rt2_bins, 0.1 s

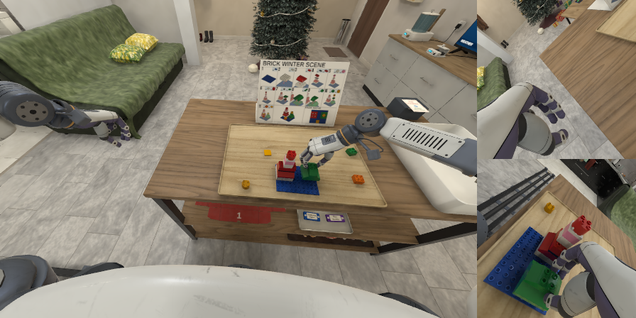R 515 -242 874, 0 0 -100, 2 100 0, 28, tips 14 24 125, 24 67 125, 5 67 125, -10 43 56, -22 42 51. L 469 430 990, 0 0 -100, -99 17 0, 16, tips 15 -31 124, 24 -62 126, 6 -62 125, -10 -40 66, -22 -39 60. Base. Head 5 51. Camera 125 7 1364, 62 5 -78, 9 -100 0

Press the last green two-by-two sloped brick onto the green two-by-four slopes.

0 128 128 128 128 128 128 160 128 125 128 128 130 128 128 130 128 128 127 129 128 128 128 128 128 128 128 128 128 213 128 128 128 128 128 128 128 128 128 128 128 128 128 128 128 128 128 128 128 128
